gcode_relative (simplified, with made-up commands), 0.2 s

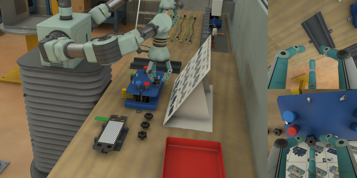R 513 -171 116, -3 -5 -100, 54 84 -6, 43, tips 0 -29 146, 25 15 146, -26 15 147. L 492 266 237, 0 0 -100, 0 -100 0, 44, tips 0 30 147, 26 -15 146, -26 -15 146. Base. Camera 684 -1395 692, -19 87 -46, 97 22 1

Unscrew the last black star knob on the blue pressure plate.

T1 G91 G1 X1.0 Y0.0 Z-3.1 A-0.3 B-0.7 C-12.4 S42.9
T2 G91 G1 X0.0 Y0.0 Z0.0 A0.0 B0.0 C0.0 S44.0
